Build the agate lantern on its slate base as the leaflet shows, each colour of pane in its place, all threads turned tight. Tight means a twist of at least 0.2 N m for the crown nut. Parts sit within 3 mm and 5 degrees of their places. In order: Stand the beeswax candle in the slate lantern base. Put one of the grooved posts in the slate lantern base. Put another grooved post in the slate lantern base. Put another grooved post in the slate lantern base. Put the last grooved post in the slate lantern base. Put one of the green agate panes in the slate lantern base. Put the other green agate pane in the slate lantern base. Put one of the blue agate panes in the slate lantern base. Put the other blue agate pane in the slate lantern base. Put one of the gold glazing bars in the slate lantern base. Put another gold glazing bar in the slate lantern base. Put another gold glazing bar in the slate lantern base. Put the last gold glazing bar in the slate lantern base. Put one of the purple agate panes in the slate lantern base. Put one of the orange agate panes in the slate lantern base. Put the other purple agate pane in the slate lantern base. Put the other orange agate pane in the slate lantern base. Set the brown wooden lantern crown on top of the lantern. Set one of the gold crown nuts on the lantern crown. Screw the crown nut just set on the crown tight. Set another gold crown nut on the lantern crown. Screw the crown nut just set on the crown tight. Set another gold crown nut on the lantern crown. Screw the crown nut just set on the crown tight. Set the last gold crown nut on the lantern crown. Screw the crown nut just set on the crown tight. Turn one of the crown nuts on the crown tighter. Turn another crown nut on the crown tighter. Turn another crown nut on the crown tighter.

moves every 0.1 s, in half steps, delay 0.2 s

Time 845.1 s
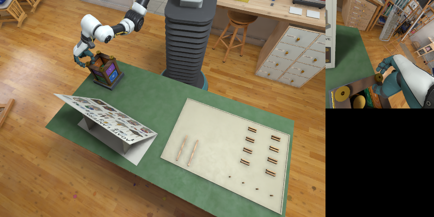C562 R388664410500600500404500472037t515521624i524572625m506572625r490540565l478539559e451649479

R528430511500458500500t500499500i500501500m500501500r500500501
R535450515500442500500
R539468516500436500500
R541484515500436500500
R542488513500436500500
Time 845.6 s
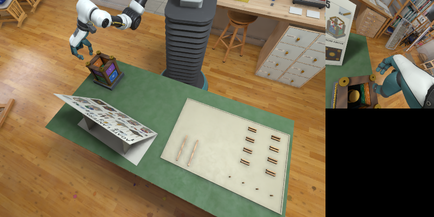C562 R393649411500600499415500448034t515522624i524572625m506571625r490540566l479539559e446646482

R542492513500436500500
R540494514501436498500
R540498514499436498500
R540500514499438498500
R540504514499438498500
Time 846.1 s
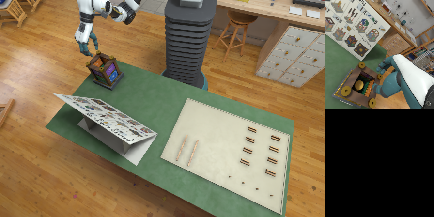C562 R403647415499600500458500409035t515522624i524572625m506572625r490540566l479539559e436646496

R540504512499438498500
R540508512500436500500
R540514514500436500500
R540524514501438498500
R538534514499442498500
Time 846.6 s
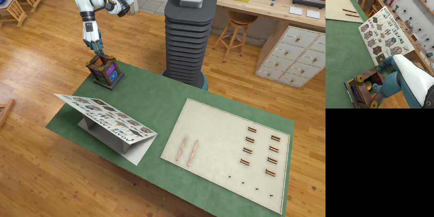C562 R413648418499600500515500401035t515522624i524572625m506572625r490540566l479539559e428641507

R527546508499460498500
R513552504500480500500
R506544502500494500500
R504532501
R501514502
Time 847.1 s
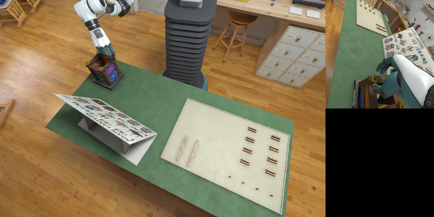C562 R420659421500600500554500416035t515522624i524572625m506572625r490540566l479539559e429643508

hold
hold
hold
R502496499t500504500i500495500m500495500
hold
R502496499m500495500
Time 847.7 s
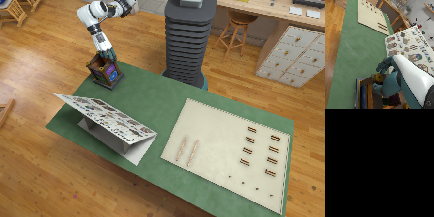C562 R420664421500600500554500416035t515522624i524572625m506572625r490540566l479539559e430645509

Rt500503500i500495500m500495500
Ri500495500m500495500
Rt500503500i500495500m500495500
Rt500503500i500495500m500495500
Ri500495500m500500499
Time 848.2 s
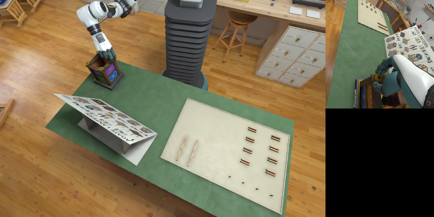C562 R420664421500600500554500416022t515527624i524564625m506564625r490540566l479539559e430645509

Rt500506499i499497499m500496498r500500499
Rt502520494i498491496m500490495r500500497l500501498
Rt503525491i498489495m499487495l501500497
Rm499488495r500500497
R504496501500508500500t502524492i498488496m499487495r500500497l501501498
R504496501500522500500r500500497l500500498
R502496501500534500500r500500497l500500498
R502496501500538500500r500500497l500500498
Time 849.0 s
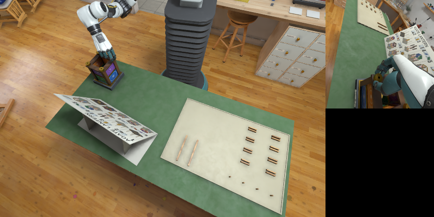C562 R420664421500600500553500415016t516530624i524561625m506562625r490540563l479539556e430645509

R502496501500538500500t504525491i498488496m500486494l500501498
R502496501499538502500t506529488i497487495m499483492r500501497l500501498
R502496501499538502500t507532487i497486495m499481491l500501498
R499496502500538500500t509533485i497486494
R500496500500538500500r499501499l500501499
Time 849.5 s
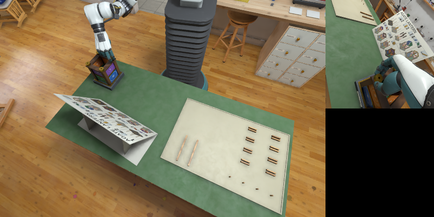C562 R420664421500600500522500403016t512530624i524559625m506563626r490540559l479540553e431648515

R500496500500540500500i496485494m500481491l500501499
R502496501502534501500
R502496501502522501500t512532486r500501499
R500496500502516501500
R500496500500514500500
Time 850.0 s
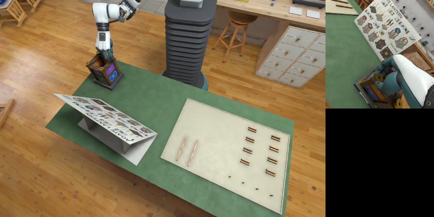C562 R420664421501600499489499401014t510532623i525559625m506562626r490541557l478542551e436653514

R502496501499514502500t514532485i496484493m499480490r500501499
R502496501501512502500
R502496501502512501500
R502496501500514500500t515533485
R503496503500514500500
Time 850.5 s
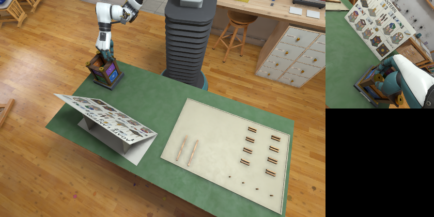C562 R420664421500600499477499403015t510531623i525559625m509562626r490543556l478542551e439656512

R503496503500514500500
R506496502500514500500t515533484i496482492m495480489
R508496502502512501500
R508496500502518501500t516533484i496481492m498483491
R509496499500528500500i495478491m504496499
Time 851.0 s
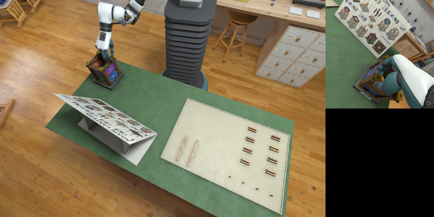C562 R419664421500600499465499406015t512531623i524561625m507560625r490543556l478542551e442658510

R504496499500500500500i494476490m503498500
Rt512531485m501496498
hold
Rt508530486i503477491m500498500
Rm500501501
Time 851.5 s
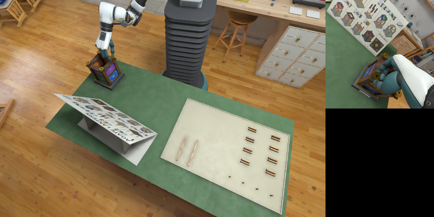C562 R419664422499600500459500409009t518533623i517563625m505551621r490543556l478542551e444659509

Rt505528488i504478492m500496498
hold
Rt503527488i499477490
hold
hold
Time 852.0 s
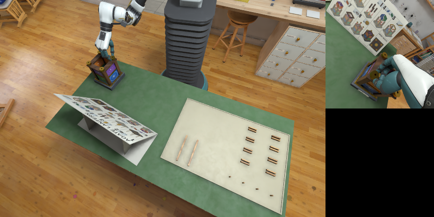C562 R418664422499600500459500409005t520535623i524563626m505547619r490543556l478542551e444659509

R504496499500500500500
hold
Rt503528487i495476490m500498499
Rt503526488i495478492m500496499
hold
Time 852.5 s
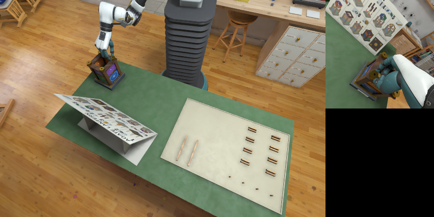C562 R418664422498600501458500409000t517540621i525562625m505546618r490543556l478542551e444659509

hold
Ri497480492m499492497
Rt502514492
Rt502513492i498481493m499493498
Rt500504497i500487495m498501501r500499502l500499501
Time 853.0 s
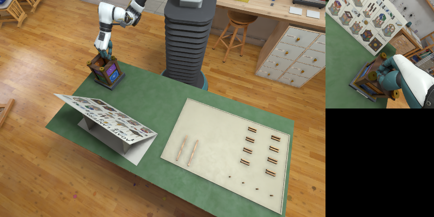C562 R417664421498600500458500409000t517552617i522558625m506546620r490543556l478542551e444659509

Rt497485503i501503499m500515505r500498506l501499503
Rt497470506i501513501m501528507l501497506
Rt497466507i501515501m500524506r500499508l500499505
Rt499464507i500515500m500518503l500499503
Rt501475502i499507499m500507500l500500502
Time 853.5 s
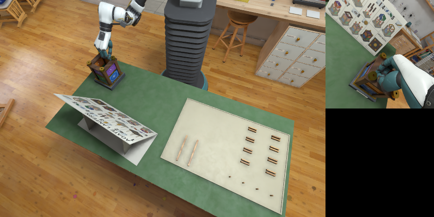C562 R417663421498600500458499409000t516550616i524561626m505554622r490541560l479540554e444659509

Rt500495501i499501499
Rt500504501r500500501l500500502
hold
Rt500505500l501500502
Rt500503500i500499500
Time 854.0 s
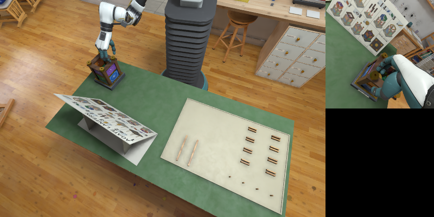C562 R418664421499600500459500409043t515515624i524574626m506573625r490541566l478539558e444659509

hold
hold
R514496496
R526496489499498498500
R526496489499490498500
R516496495499482498500
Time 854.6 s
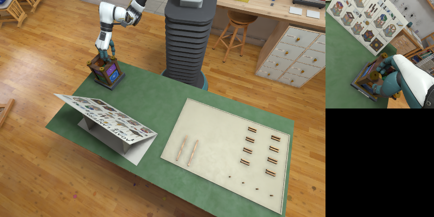C562 R419664421499600500459500409036t515521624i524572625m506573625r490540566l479539560e445660508

R506496500498470499500
R501496502500460500500
R501496502500456500500
R502496501500456500500
R504496499500456500500
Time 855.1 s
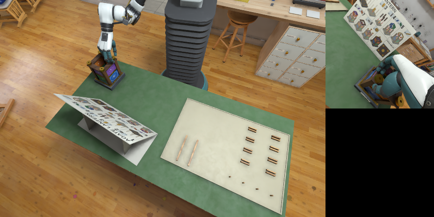C562 R423664420500600500479500402036t515521624i524572625m506573625r490540566l479539560e441657510

R504496499498456499500
R502496501498456499500
R501496502500458500500
R502496501500456500500
R502496501500456500500
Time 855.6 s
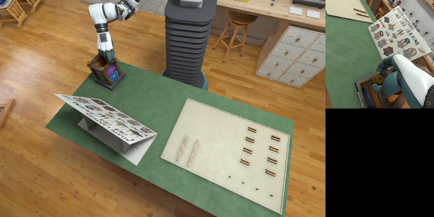C562 R423664420500600500520500402036t515521624i524572625m506573625r490540566l479539560e433650513

R502496501500462500500
R502496501501470498500
R502496501501482498500
hold
hold
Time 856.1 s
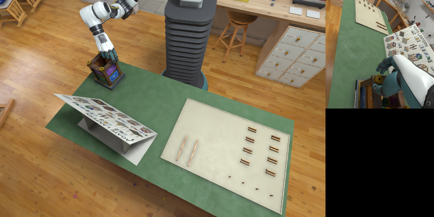C562 R423664420501600500553500415036t515521624i524572625m506573625r490540566l479539560e432647508

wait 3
R499498502t500504500i500495500m500495500
R496498505
R496498505t500504500i500495500m500495500
Rt500504500i500494500m500495500
Rt500504500i500495500m500495500
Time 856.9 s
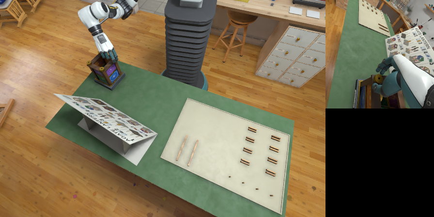C562 R422664420501600500555500417030t515524624i524569626m506569625r490540566l479539560e431646507

Rt500504500i500494500m500495500
Rt500504500i500499500m500495500
Rt500502500m500497500
Rt501513496i499492497m500494497r500500498l500500499
Rt503525491i498485495m500489494r500500497l500500497
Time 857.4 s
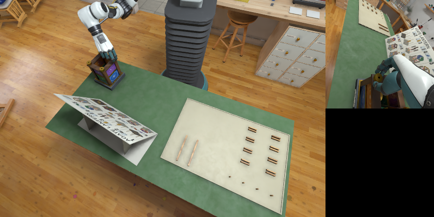C562 R422664420501600500555500417020t515528625i524564626m506563626r490540566l479539560e431646507

Rt503525491m500488494
Rt503524491i497485495r500500497l501500497
R504496501499508502500m499488495r500500497l501501497
R504496501499522502500
R504496501500534500500r500500497l500500498
R504496501500538500500r500500497l500500498
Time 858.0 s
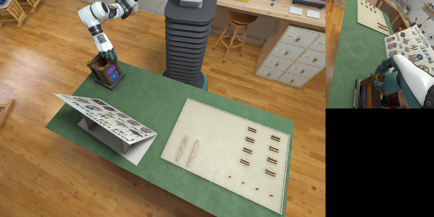C562 R422664420501600500552500414017t514530624i524562625m506562625r490540562l479540555e431646508

R502496501500538500500t507528489i498485495m500486494l500500498
R502496501500538500500t509531487i498484494m500484493r500501497l500501498
R502496501500538500500t511534484i497483493m499482491
R502496501499538502500l500501499
R502496501499534502500t514534485r499501499l500501499
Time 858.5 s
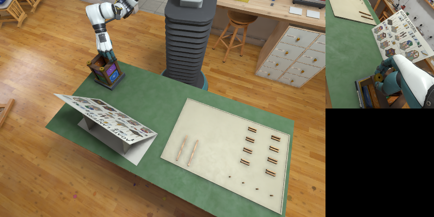C562 R422664420501600500520500402015t509531623i525560625m507562625r491541558l479540552e432649513

R504494501500524500500t515533485
R504494501500516500500i496481493m501486493r499501499
R504494501500512500500
R506494502500512500500t517533485i495481492r500501499
R506496502500514500500
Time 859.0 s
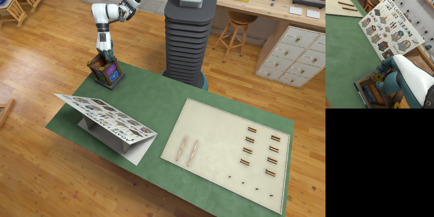C562 R421664420501600499497499400013t508533623i525561625m506560624r490542556l478542551e435652514

R506496502502520501500
R508496502502528501500t519533484i496479491m499485492r500501500
R506496500500496500500
Rt518531485m498489494
Rt518530485i496477490m498491496
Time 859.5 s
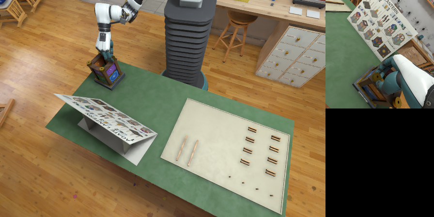C562 R420664420501600499481499402010t509535622i523562626m507557623r490543556l478542551e439656512

Ri495475489m500503502
R513496500t516528487i495476490m500499500
hold
R504496501500500500500t517528486i497476490m500497498
Ri502477491
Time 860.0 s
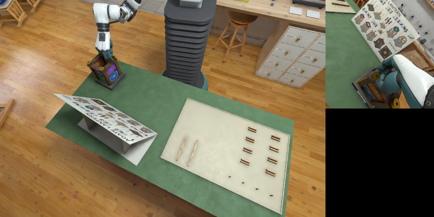C562 R420664420500600499488499401005t511536622i520564626m505549619r490543556l478542551e437654513

Rt509525488i502478492m500497500
Rt498521490i500486495
Ri498485494
Rt498520489i497483493m500497499
Rt500520489i496482492m500497499
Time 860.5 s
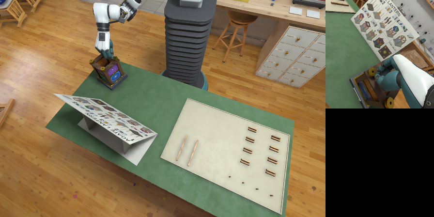C562 R419664421500600499487499401000t521548619i524555625m505544618r490543556l478542551e436654514

Rt500518489i495483493m500497499
Rt501514492i494486494m500498500
Rt498500499i495496498m500506503r500499502l500499501
Rt497479505i500511502m500522508r500498506l500499503
Rt496467506i500521503m500529508r500496507l500499505
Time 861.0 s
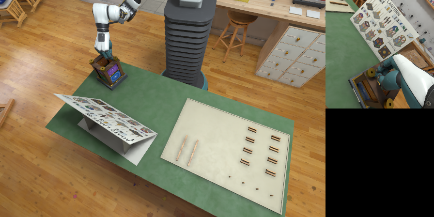C562 R419664420500600499487499401000t518553617i526552624m506542618r490543556l478542551e436654513

Rt497468506m501528509r500498507l501499505
Ri501518501m500516503l500499503
Ri499506499r500500502l500500502
R500498500t500498500i499501499r500501502l500500502
hold
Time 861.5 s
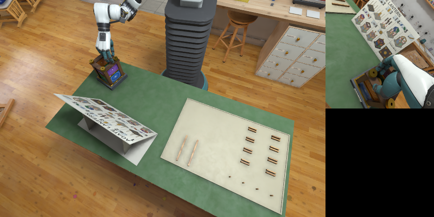C562 R420664420500600499488499401037t514521623i525574627m506571626r490540565l478540557e437654513

Rt501501501
Ri499499500l501500501
Ri499498499m500500499
Ri499499499
Rl500499501
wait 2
R518496497
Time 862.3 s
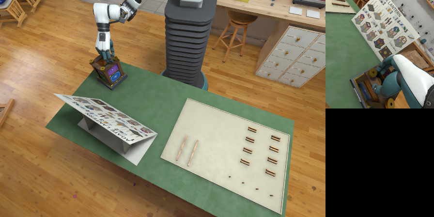C562 R420664420500600499488499401037t515521624i523573625m506572625r490541567l479539560e436654514

R531496493500498500500
R536496492
R529494494500496500500
R518496497500486500500
R509498499500474500500
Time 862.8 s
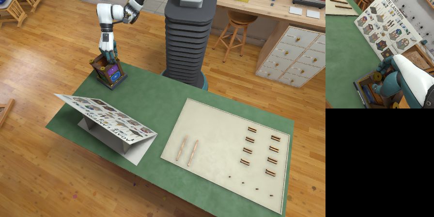C562 R425664419500600499489499401037t515521624i523573625m506572625r490541567l479539560e440657511

R502498501500466500500
R501496502500460500500
R502494501500458500500
R502496501500456500500
R502496501500456500500
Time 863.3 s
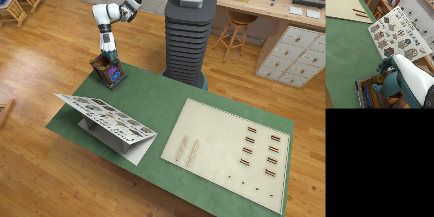C562 R427664419500600500517500401037t515521624i523573625m506572625r490541567l479539560e437654511

R502496501500458500500
R502496501500464500500
R504496501500470500500
R504496501
R504496501500494500500
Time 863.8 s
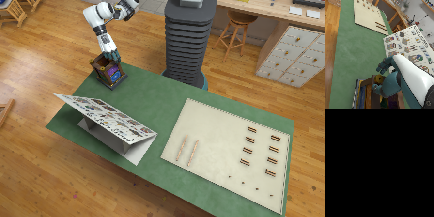C562 R426664419500600500552500414037t515521624i523573625m506572625r490541567l479539560e434649507

hold
hold
R502496501
hold
hold
R502498501
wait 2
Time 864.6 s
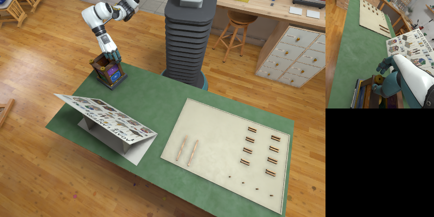C562 R427664419500600500556500417037t515521624i523573625m506572625r490541567l479539560e434649505

R502496501
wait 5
R499496502t500505500i500496500m500496500
R495496503
Ri500496500m500496500
Rt500504500i500496500m500496500
Rt500504500i500496500m500496500
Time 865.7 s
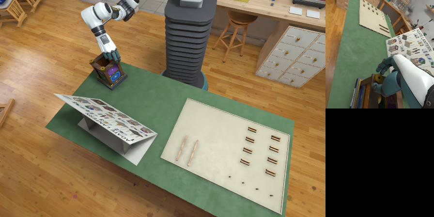C562 R425664419500600500556500417030t515525624i523569625m506569625r490541567l479539560e434648505

Rt500504500i500496500m500496500
Rt500504500i500496500m500496500
Rt500499500i500496500m501496500
R501496502t500499500i500498500m501498500
Rt501513496i499495498m500495498r500500498l500500499
R501496502500504500500t503526491i498489496m499489495r500500497l501500497
R503496503500516500500t503529489i498487495m499487494
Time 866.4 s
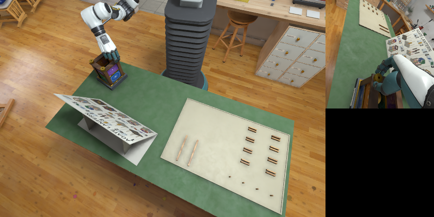C562 R426664418500600500556500417021t515527625i524564626m507563626r490541567l479539560e433648505

R504494501500530500500i498486495r500500497l501501497
R504494501500536500500t504528489i498485495m500487494r500500497l501500497
R502494501498538499500m500486494
R502494501500538500500t507530487i497485494m499485493r500500497l500500498
R502496501499538502500t509534485i497484494m498484492l500500498
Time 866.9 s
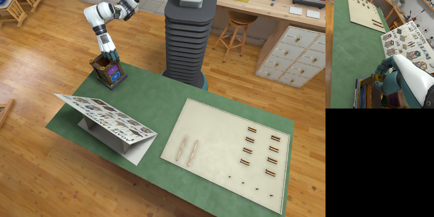C562 R426664419501600500540500408016t512531624i524562625m506562625r490541562l479539556e434649509

R504496501499538502500t510533485r500500497l500500498
R504494501500538500500t511533485l500501498
R504496501500538500500
R506496500500538500500t513532485i496483493r500501498l500501499
R506494500502538501500m501489495l500501499
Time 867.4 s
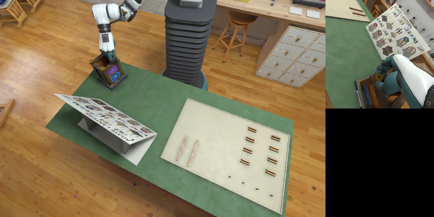C562 R425664419501600500506500400013t509533623i525562625m504560624r490540559l479539553e437654511

R506494500502538501500
R506494500499538502500t517531486i495482493m501488495r499501499l500501499
R506494500499536502500
R506494500502528501500t519532485i495482492r499501499
R506494500502518501500
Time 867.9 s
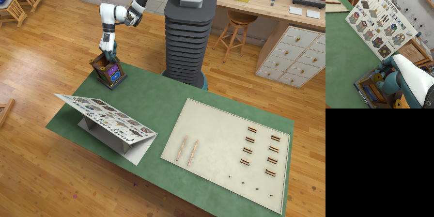C562 R425664419501600499472499404011t506534622i525561625m505559624r490541557l478541551e447661507

R506494500500514500500
R506496502500496500500t519532485i498480492m500490495r500501500
R508496500500488500500
Ri498479492m500494497
Ri497476490m500502502
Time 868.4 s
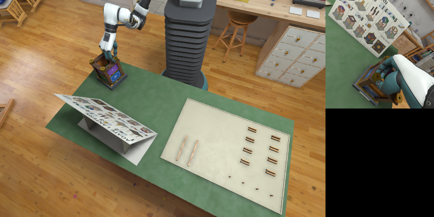C562 R424664419500600499458499409009t510535622i522563625m505555622r490542556l478541551e451663504

hold
hold
hold
hold
hold
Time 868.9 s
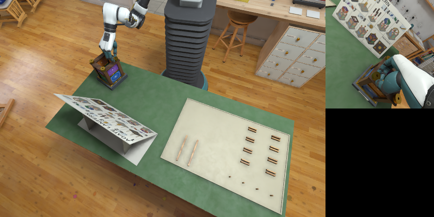C562 R424664420500600499461499408006t511536623i518565625m505551621r490543556l478541551e450663505

R504496499500500500500t516529485i502476490m500503501
hold
hold
Rt513527486m500494496
hold
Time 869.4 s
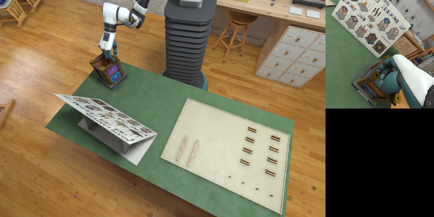C562 R423664420499600499460499408007t514537622i523565625m505553622r490543556l478541551e449662505

hold
Rt510520492i496482494m500499500
Rt504507498i498494498m500502501
Rt500499500i500501500m500504502
Rt501497500i501503500m500505501
